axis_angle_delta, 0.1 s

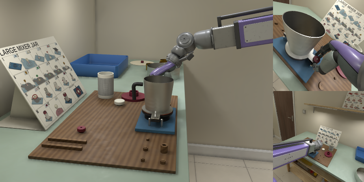R 651 -74 77, -4 18 -98, 98 19 -1, 28, tips 15 26 122, 24 69 123, 6 69 123, -8 31 78, -18 33 70. Base. Camera 707 933 406, 3 -95 -30, -100 -4 2

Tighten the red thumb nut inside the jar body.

position: 0.0 0.0 0.0; rotation: -0.23 -0.01 -0.97 0.2; gripper: 2.1; thumb: 0.0 0.4 0.0; index: 0.0 -0.3 0.0; middle: 0.0 -0.5 0.0; ring: 0.0 0.0 0.0; little: 0.0 0.0 0.1
base: 0.0 0.0 0.0
